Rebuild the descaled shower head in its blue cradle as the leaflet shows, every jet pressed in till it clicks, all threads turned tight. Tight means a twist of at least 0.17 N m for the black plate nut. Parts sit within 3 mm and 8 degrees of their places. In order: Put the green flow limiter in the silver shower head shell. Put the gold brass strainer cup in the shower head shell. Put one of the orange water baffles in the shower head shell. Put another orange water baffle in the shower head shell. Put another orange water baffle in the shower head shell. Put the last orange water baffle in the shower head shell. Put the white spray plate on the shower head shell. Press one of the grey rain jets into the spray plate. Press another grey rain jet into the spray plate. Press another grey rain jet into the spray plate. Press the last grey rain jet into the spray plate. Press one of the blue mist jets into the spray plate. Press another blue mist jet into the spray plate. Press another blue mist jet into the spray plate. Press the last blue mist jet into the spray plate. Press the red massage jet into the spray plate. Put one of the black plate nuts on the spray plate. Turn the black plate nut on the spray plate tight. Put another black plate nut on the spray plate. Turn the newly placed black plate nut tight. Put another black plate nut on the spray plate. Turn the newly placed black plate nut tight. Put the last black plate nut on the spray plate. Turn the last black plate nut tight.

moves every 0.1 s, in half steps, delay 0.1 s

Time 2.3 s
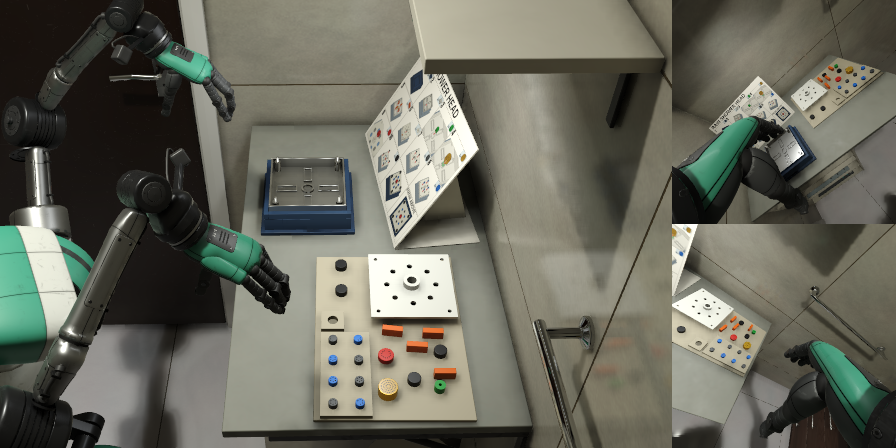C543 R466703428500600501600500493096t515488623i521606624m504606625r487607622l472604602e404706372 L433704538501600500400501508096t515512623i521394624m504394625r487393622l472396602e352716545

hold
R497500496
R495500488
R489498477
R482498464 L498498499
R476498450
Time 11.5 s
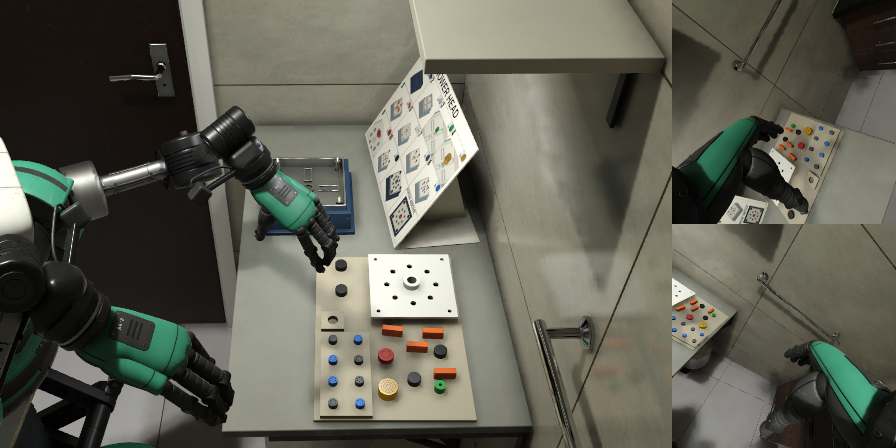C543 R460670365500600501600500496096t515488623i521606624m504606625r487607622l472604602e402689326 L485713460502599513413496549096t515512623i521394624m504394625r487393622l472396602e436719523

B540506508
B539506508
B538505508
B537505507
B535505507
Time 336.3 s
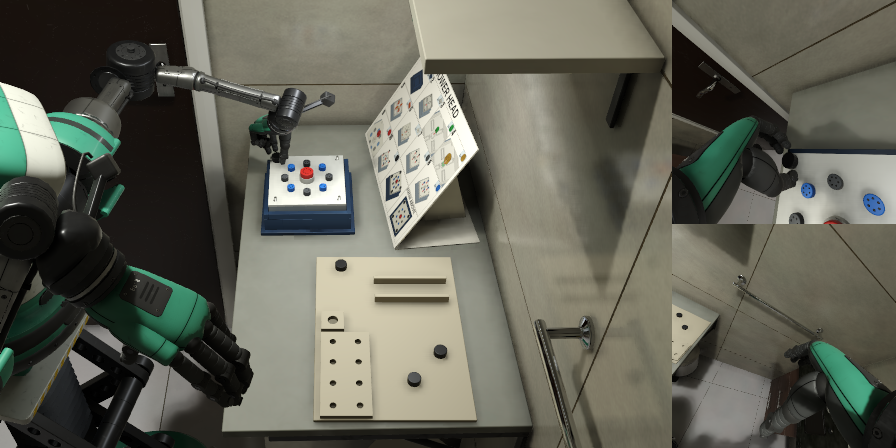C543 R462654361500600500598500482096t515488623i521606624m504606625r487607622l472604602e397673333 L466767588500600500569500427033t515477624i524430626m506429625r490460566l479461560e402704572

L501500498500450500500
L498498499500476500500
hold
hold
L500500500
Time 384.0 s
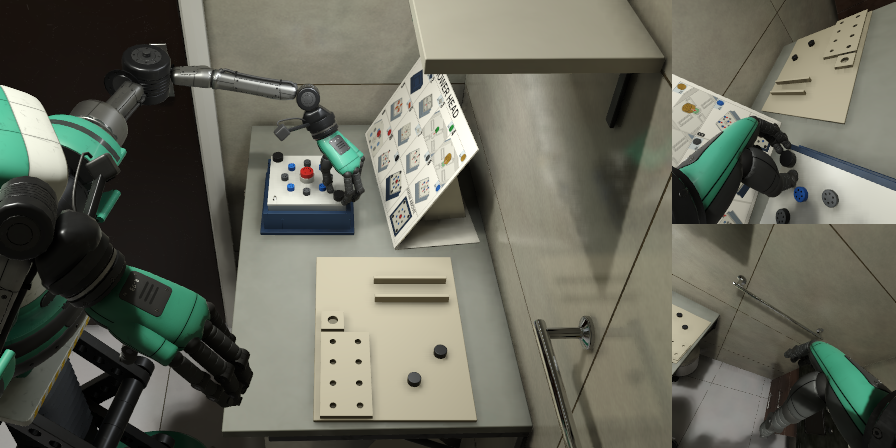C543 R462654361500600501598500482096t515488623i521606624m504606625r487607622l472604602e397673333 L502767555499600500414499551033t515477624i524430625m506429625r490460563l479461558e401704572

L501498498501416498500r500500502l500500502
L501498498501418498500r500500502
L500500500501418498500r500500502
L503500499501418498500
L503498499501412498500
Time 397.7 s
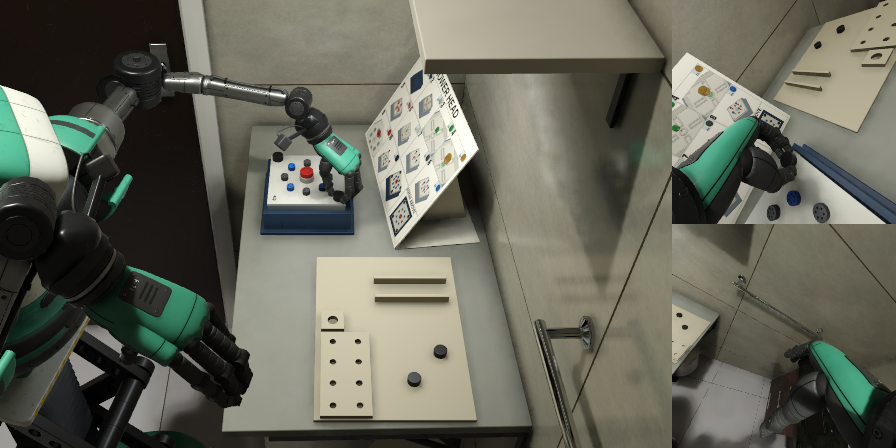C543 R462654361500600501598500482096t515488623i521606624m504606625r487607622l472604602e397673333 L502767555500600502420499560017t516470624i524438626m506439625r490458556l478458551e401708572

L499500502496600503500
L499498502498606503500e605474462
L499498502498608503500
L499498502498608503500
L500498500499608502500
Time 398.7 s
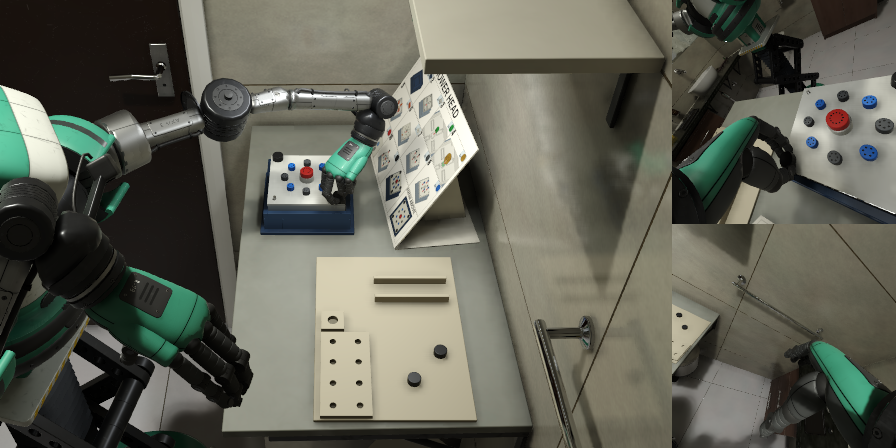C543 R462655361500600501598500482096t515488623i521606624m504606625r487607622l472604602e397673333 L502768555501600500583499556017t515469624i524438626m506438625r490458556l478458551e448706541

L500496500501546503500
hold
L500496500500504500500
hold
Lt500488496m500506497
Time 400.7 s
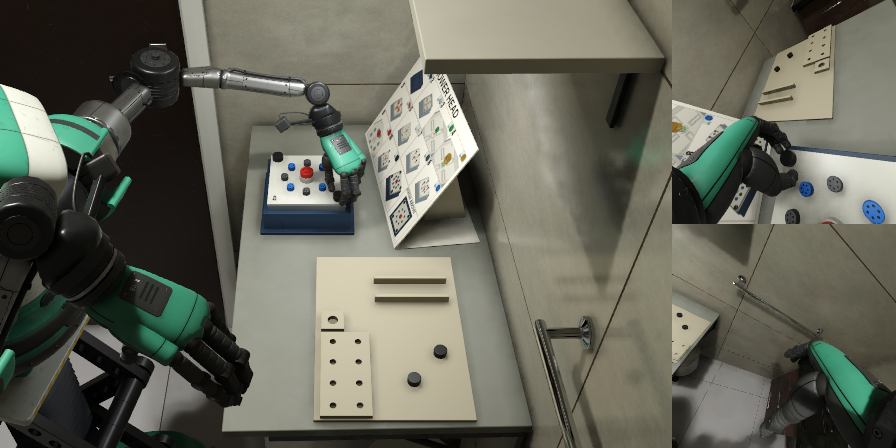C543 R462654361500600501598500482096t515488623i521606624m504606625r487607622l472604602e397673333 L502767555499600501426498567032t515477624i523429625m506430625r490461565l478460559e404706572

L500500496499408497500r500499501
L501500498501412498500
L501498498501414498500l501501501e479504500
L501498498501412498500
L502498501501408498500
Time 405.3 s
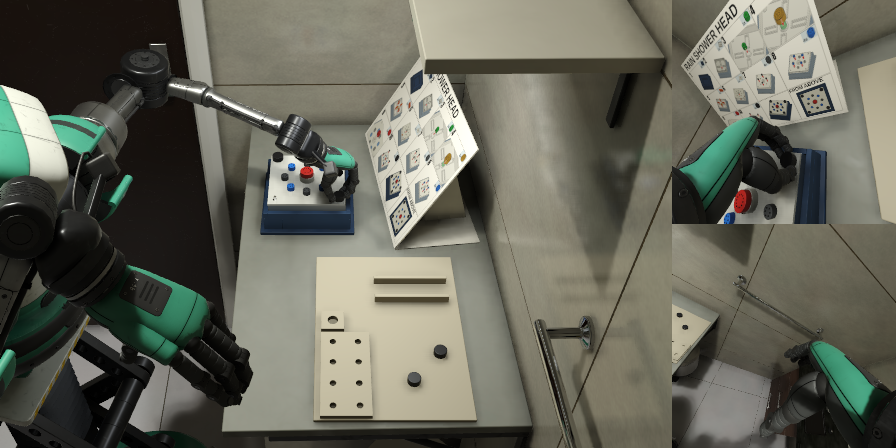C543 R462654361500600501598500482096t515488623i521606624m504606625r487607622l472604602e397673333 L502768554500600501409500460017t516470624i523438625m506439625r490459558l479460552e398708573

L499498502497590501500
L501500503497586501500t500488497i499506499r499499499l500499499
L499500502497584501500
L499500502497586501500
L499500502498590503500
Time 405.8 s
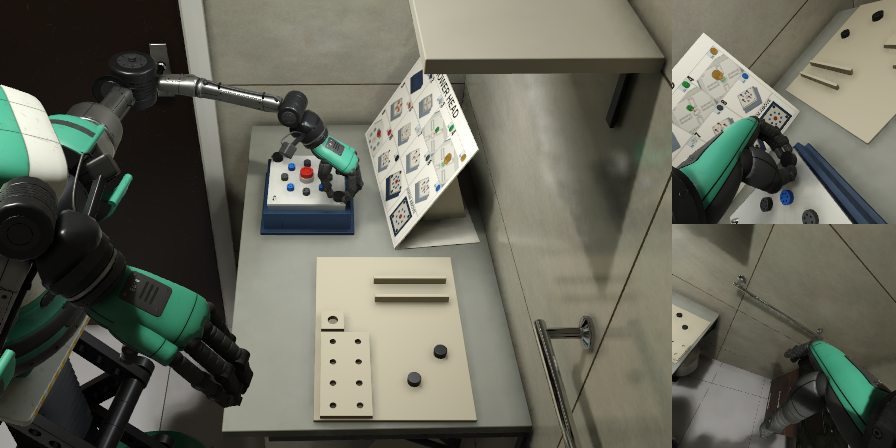C543 R462654361500600501598500482096t515488623i521606624m504606625r487607622l472604602e397673333 L502768555500600501408500540017t516470624i524437625m506439625r490458556l478458551e399708573

L499500502498596503500
L500500500496600503500
L500498500496606503500t498489497i499507498m500506498r500499499
L500498500499608502500
L498498499499608502500e616490434
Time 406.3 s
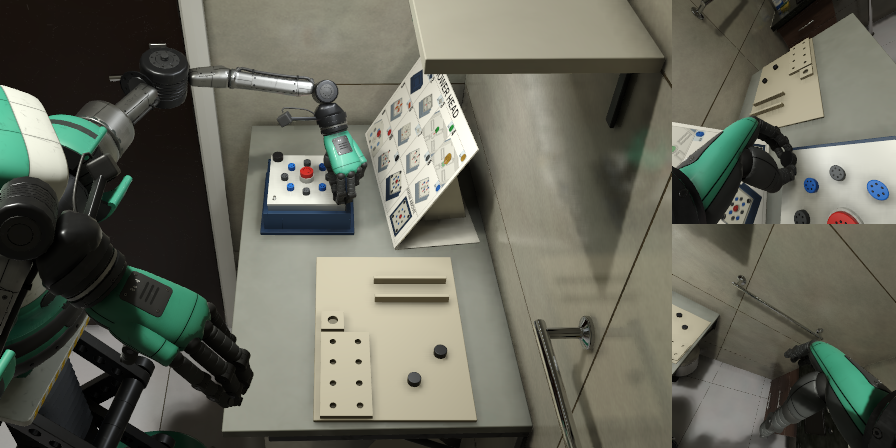C543 R462654361500600500598500482096t515488623i521606624m504606625r487607622l472604602e397673333 L502768555501600500475500597017t516469624i524437625m506438625r490457556l478458551e422704565

L498498499499608502500
L500496500499608502500
L500498500501608503500
L498498499501608503500
L498496499499592502500t502489497m500507497
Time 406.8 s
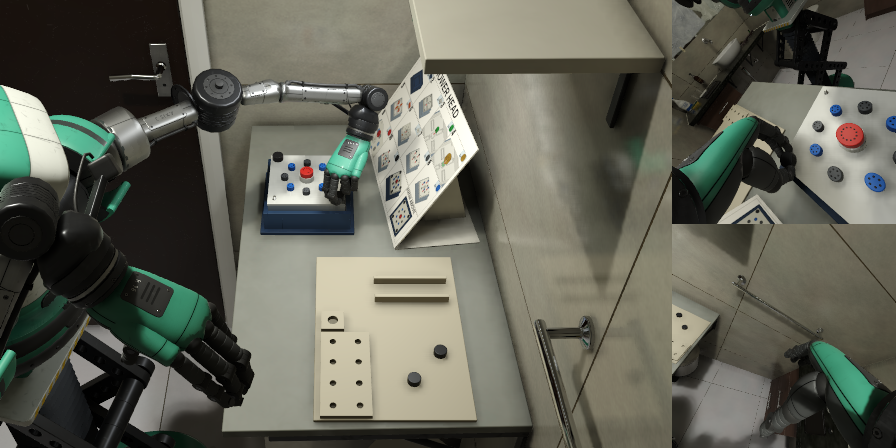C543 R462655361500600500598500482096t515488623i521606624m504606625r487607622l472604602e397673333 L502768555500600500567500574017t514469624i524437625m506438625r490457556l478458551e446707543

L500496500500570500500t501492498i499505499m500505498
L499496502502542501500t501493498i499504499e508486486
L499496502502518501500
Lt501491497i499505498
Lt501489497i499506498m500506498
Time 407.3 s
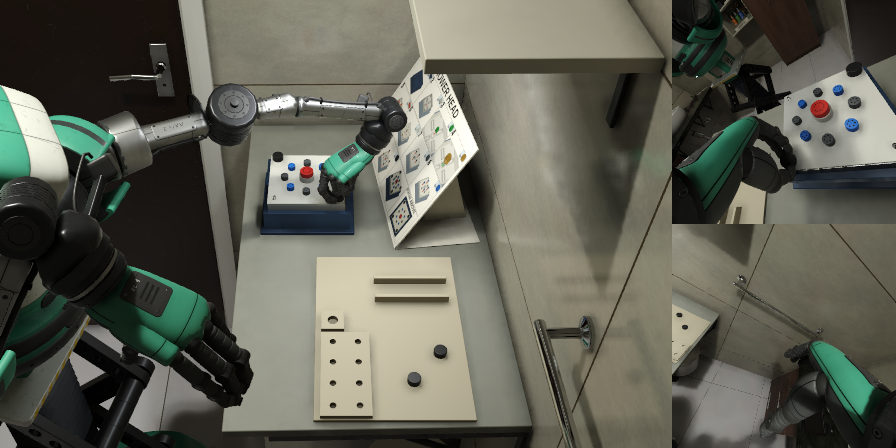C543 R462654361500600501598500482096t515488623i521606624m504606625r487607622l472604602e397673333 L502768555499600500593501537018t515471624i523437625m506438625r490457556l478458551e450706538

hold
Lt500495499i500502499m500502499
L497498501501496498500t500501500i500499500m500499500
L497496501501480498500t500501500i500499500
L499494502500460500500t500502500i500498500m500498500
L499496502500434500500t500502500i500498500m500498500
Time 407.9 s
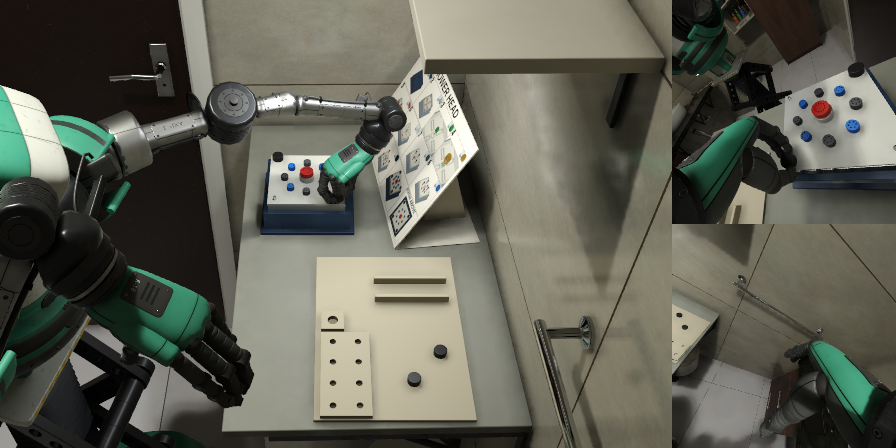C543 R462654361500600501598500482096t515488623i521606624m504606625r487607622l472604602e397673333 L502767555500600500589500546021t514472624i524436625m506437625r490457556l478458551e449706540

L500498500501410498500t500504500i500496500m500497499
L500500500501394498500i500494500m500494499r500502504l500502504
L500500500499390497500m500495500r500501503l500501503e413480591
L500498500499390497500r500502507l501502506
L498498499499390497500t501501500r500501504l500500503
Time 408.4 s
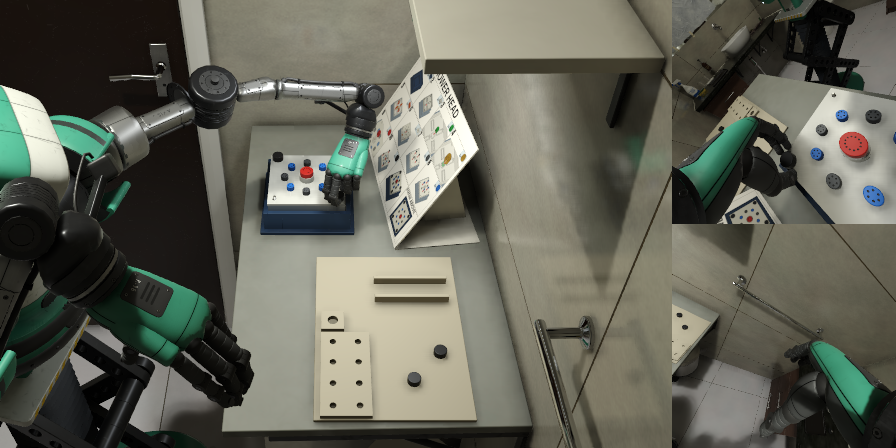C543 R462654361500600501598500482096t515488623i521606624m504606625r487607622l472604602e397673333 L502767555499600501523499597031t514476624i524430625m506430625r490459559l478459554e431703559

L498500499499390497500l500500503
L499498497499390497500r500500502l500500502
L501498498500394496500r500500502
L501498498502398497500r500500502
L500498496501402498500r500500502l501500501e428520515
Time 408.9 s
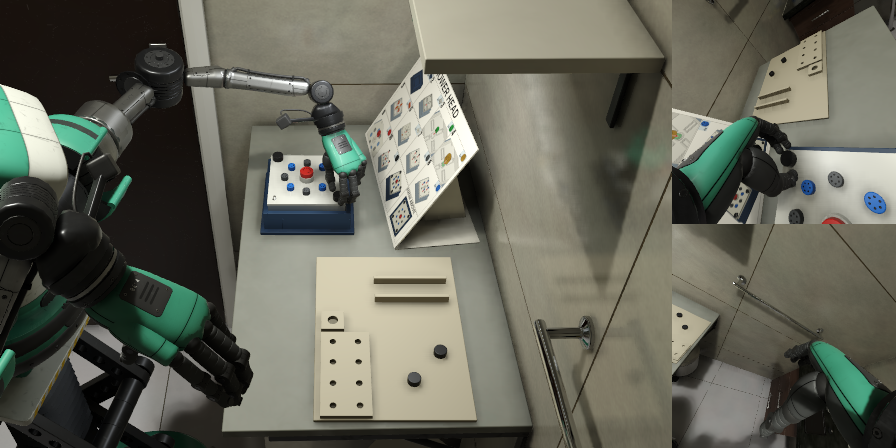C543 R462654361500600501598500482096t515488623i521606624m504606625r487607622l472604602e397673333 L502767555499600501431499573032t515477624i524429625m506430625r490460564l478460558e404707572

L500498496499408497500r500500502
L502498497500412496500
L501500498501414498500l500501501
L501498498501414498500
L502498501501408498500
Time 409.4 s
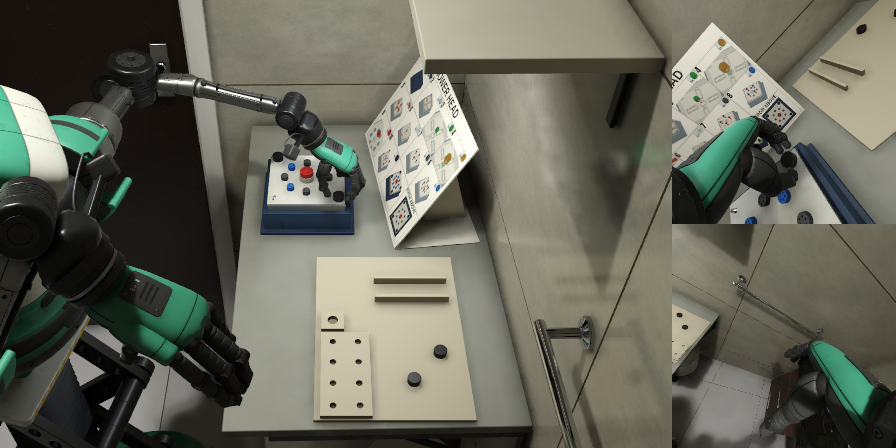C543 R462654361500600501598500482096t515488623i521606624m504606625r487607622l472604602e397673333 L502767555499600500400499499032t515477624i524429625m506430625r490460566l479461559e396708573

L502498501501402498500
L503500499503396499500
L503500499503392499500
L500500500502390501500e593484472
L500498500502390501500e597476465
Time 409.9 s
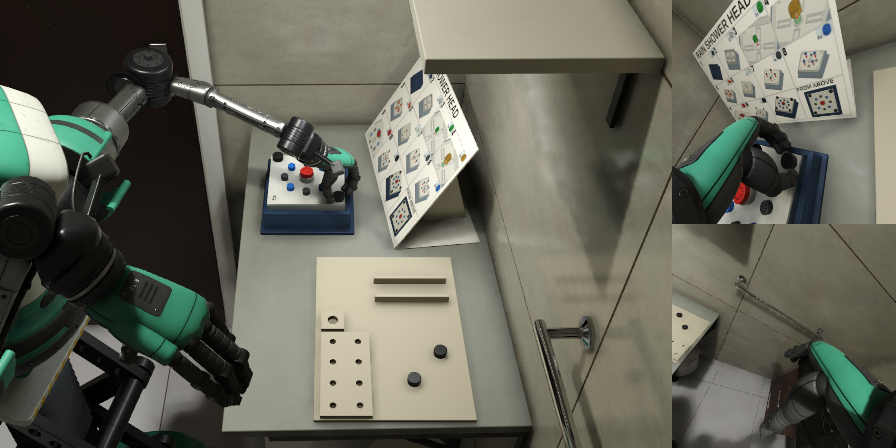C543 R462654361500600500598500482096t515488623i521606624m504606625r487607622l472604602e397673333 L502767555501600499441500420032t515477624i524429625m506430625r490460566l478461560e412705569

L500498500502390501500
L499498502502390501500
L498500499501392503500
L498500499501392503500e578496442
L498500499501390503500
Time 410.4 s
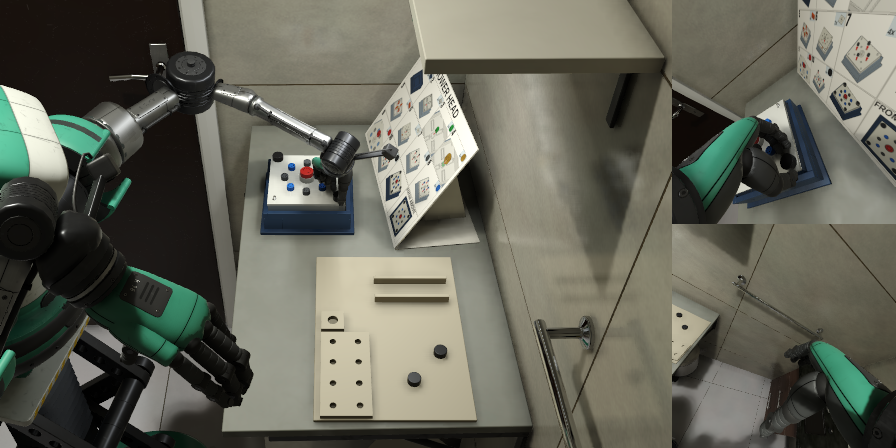C543 R462654361500600500598500482096t515488623i521606624m504606625r487607622l472604602e397673333 L502767555501600500535500406032t515477624i524429625m506430625r490460566l478461560e434702557

L498496499500390500500
L497498498500402500500
L498500499500424500500e530510466
L500500500500450500500
L500498500500478500500
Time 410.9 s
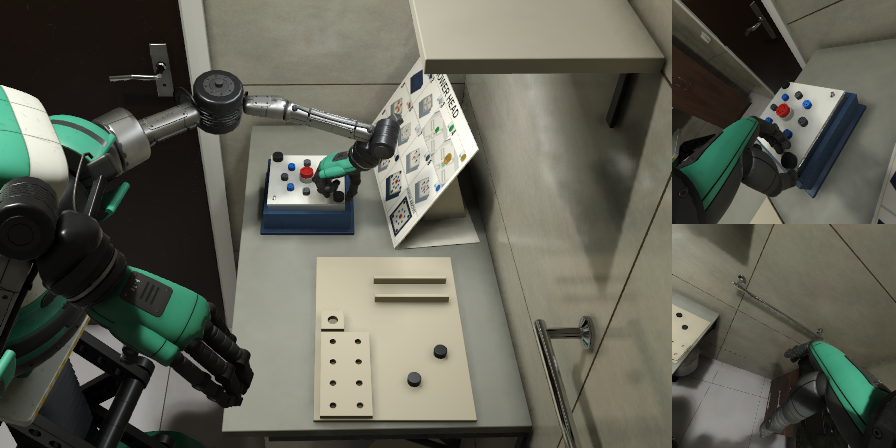C543 R462654361500600500598500482096t515488623i521606624m504606625r487607622l472604602e397673333 L502767555500600500594500465032t515477624i524429625m506430625r490460566l478461560e444705546

hold
L499498502500500500500
hold
hold
L500502500t500495500i500504500m500505500
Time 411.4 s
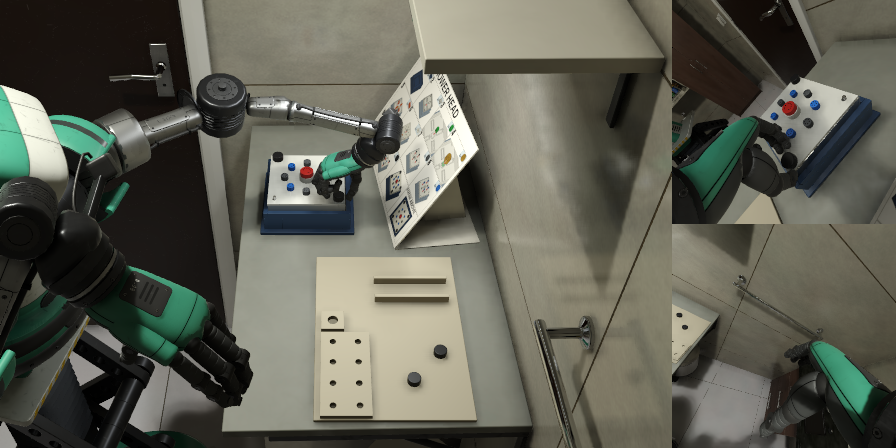C543 R462654361500600501598500482096t515488623i521606624m504606625r487607622l472604602e397673333 L502767555500600500596500471032t515477624i524429625m506430625r490460566l478461560e444705546

L497502501500502500500
L497502501500504500500i500504500m500505500
Lt500496500i500505500m500505500
L500500500500502500500t500501500m500505500
L500500500500504500500i500505500m500505500e501490498
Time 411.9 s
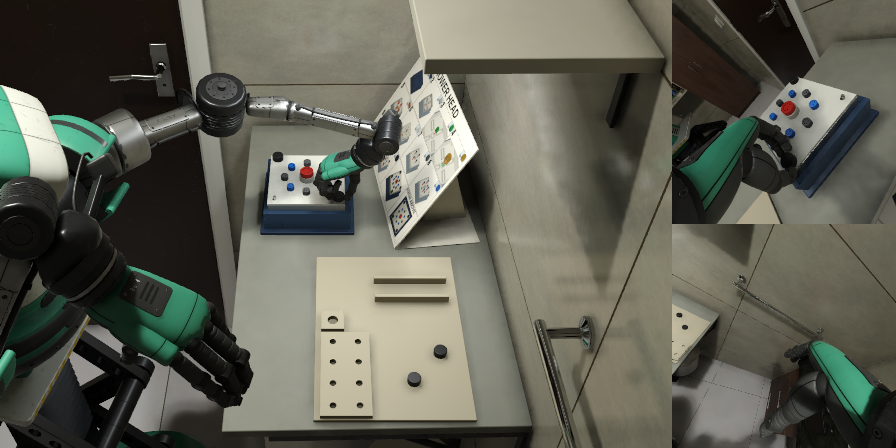C543 R462654361500600501598500482096t515488623i521606624m504606625r487607622l472604602e397673333 L502768555500600500595500469021t515473625i524436625m506437625r490460566l478461560e444705546

Li500505500m501500500e500494500
L500498500500506500500i500505500m500499500
L500500500500524500500t500496499i500501499m500502499
L503498499500546500500t500491498i499502498m500505498r500500498l501500498
L500500500500574500500t500492499i499502499r500500497
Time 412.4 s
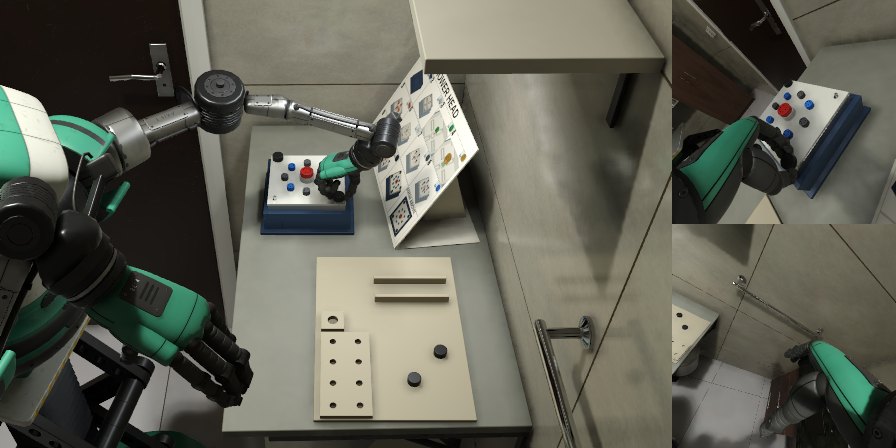C543 R462654361500600501598500482096t515488623i521606624m504606625r487607622l472604602e397673333 L502768555500600500587500451019t516472624i524439625m506438625r490460566l479461559e442704548

L500498500500596500500i499503499l501500497e458482543
L500498500500606500500t500492498i499504499m500506498r500500497
L500498500499606502500t500490497i499505498r500500497l501500497
L500500500499606502500t500489497m499507498r500500497
L500500500500606500500t499487496i499506498r500500497l500499498
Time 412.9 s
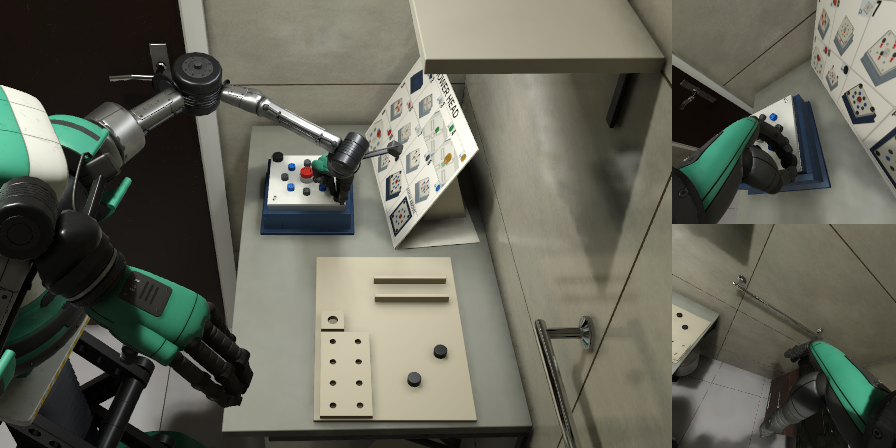C543 R462654361500600501598500482096t515488623i521606624m504606625r487607622l472604602e397673333 L502768555499600500512500401017t516472624i523439625m506439625r490460561l479461555e428702561

L500498500498608499500m499507497r500499497l500500498
L500498500497608501500l500500498
L500500500499608502500r500499498l500499498
L498500499500606500500r500499498
L498498499498604499500e418524516
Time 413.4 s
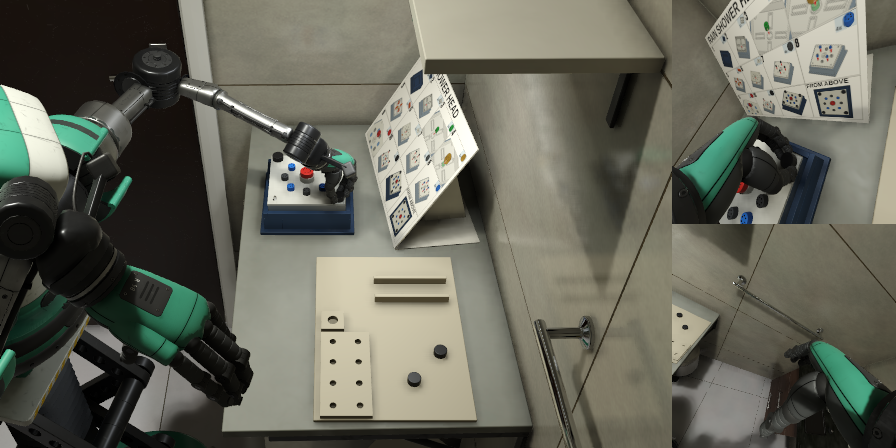C543 R462654361500600501598500482096t515488623i521606624m504606625r487607622l472604602e397673333 L502768555499600501424500435017t516471624i523439625m505440625r490459557l479460552e405707571

L498500499497602501500
L499500502497598501500t498488497r499499499l500499499
L499500502497590501500
L499500502497586501500
L498500503497586501500
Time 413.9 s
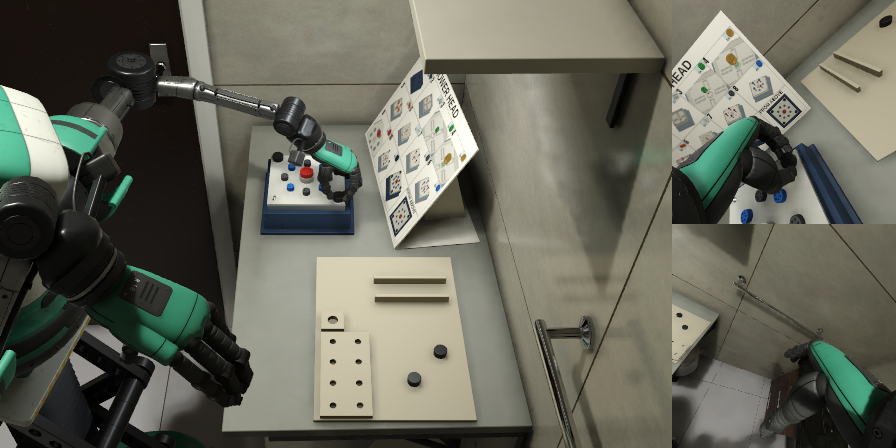C543 R462654361500600501598500482096t515488623i521606624m504606625r487607622l472604602e397673333 L502768554500600501401500517017t516471624i523439625m505439625r490458556l478458551e396709573

L498500503496586503500
L499500502496590503500
L499500502496596503500
L499500502496600503500e587476475
L498498503498604503500t497488496r500499500
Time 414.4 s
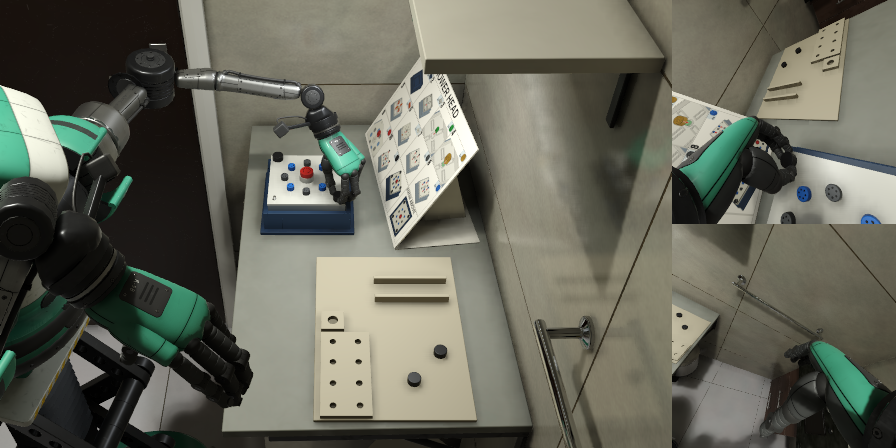C543 R462654361500600501598500482096t515488623i521606624m504606625r487607622l472604602e397673333 L502768554500600501448500585017t516471624i523439625m505439625r490458556l478458551e411705570

L499498502499608502500
L499498502498608503500
L499498502498608503500e614500419
L500498500498608503500t499490497m501509496
L500496500499608502500
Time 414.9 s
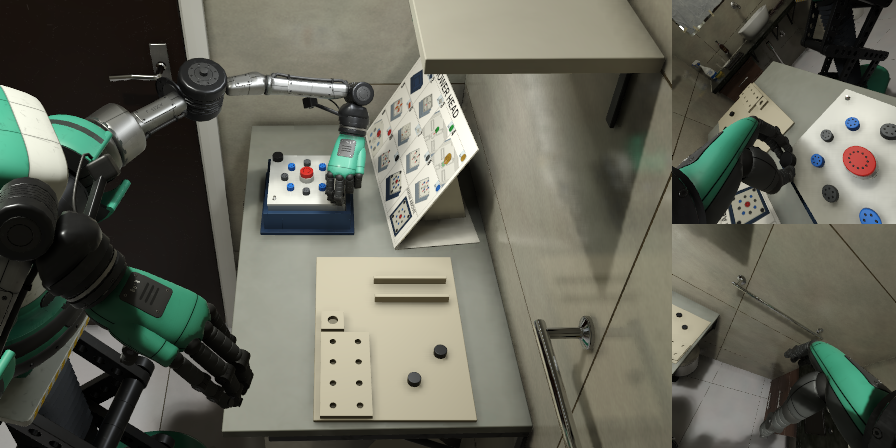C543 R462655361500600501598500482096t515488623i521606624m504606625r487607622l472604602e397673333 L502768555501600500543500590017t514470624i524438625m506438625r490457556l478458551e439704552

L498496499501608503500
L498496499501592503500
L500496500501570503500
L500496500501542503500
hold
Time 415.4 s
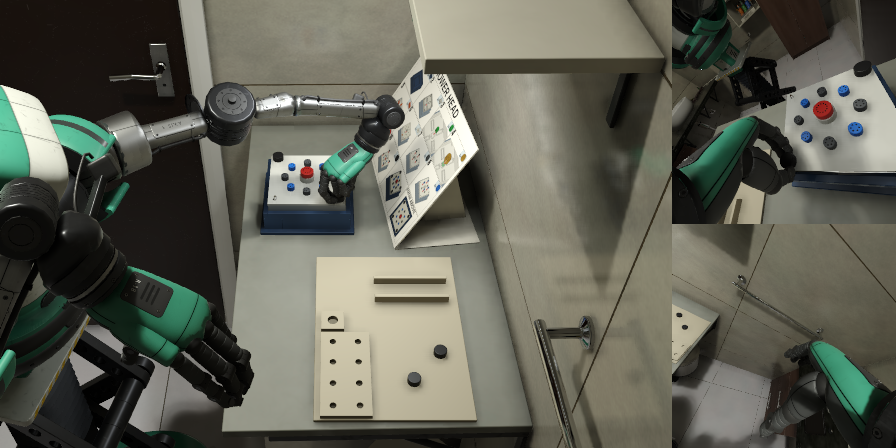C543 R462654361500600501598500482096t515488623i521606624m504606625r487607622l472604602e397673333 L502768555501600499592500539017t513471624i523439625m507438625r490457556l478458551e449706540

hold
L500496500t501490497i500505499m499508497
L500494500500494500500t500495499i500502500m500504499
L500494500500476500500t500501500i499500500m501500500
L500494500500452500500i499499500m500499500e496498507
L500494500500428500500t500501499i500498499m500499499
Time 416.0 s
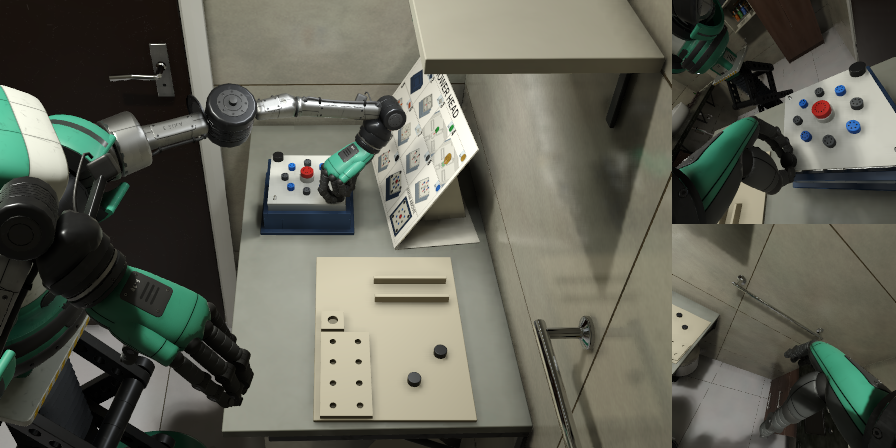C543 R462654361500600501598500482096t515488623i521606624m504606625r487607622l472604602e397673333 L502768555500600500588500548020t513472624i523438625m507437626r490457556l478458551e449707540

L500496500501410498500t500502500i500498499m500499499
L500498500501402498500t500504500i500497499m500497499
L500498500500398500500t501504501i500493501m500494500r500501502l500501504e418482582
L498498499498398499500i500493501m499494500r500502506l500501503
L498500499499398497500t502501500i500496500m499497500r500501504l501502506
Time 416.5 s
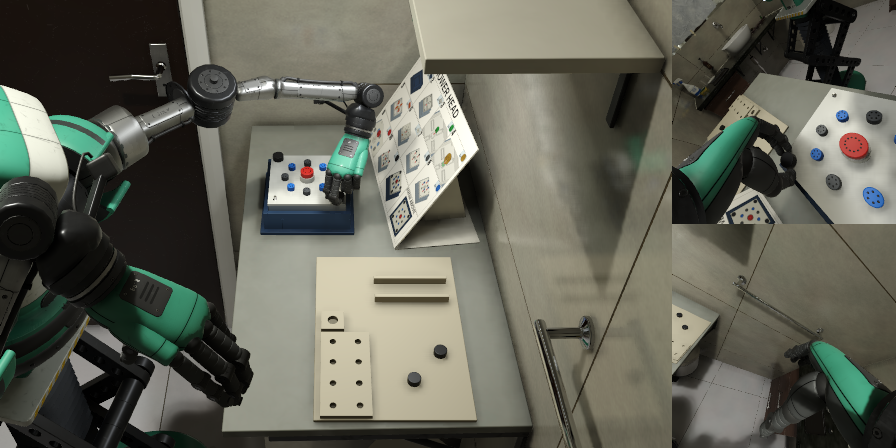C543 R462654361500600501598500482096t515488623i521606624m504606625r487607622l472604602e397673333 L502767555499600501522499597030t513476624i524432625m507431625r490458558l478459553e431703559

L501498498499398497500t501500500i500499500l500501503
L499498497501400498500r500500502l500500503
L499498497501400498500l500500502
L500500500499400497500r500500502
L500498500500404496500r500500502
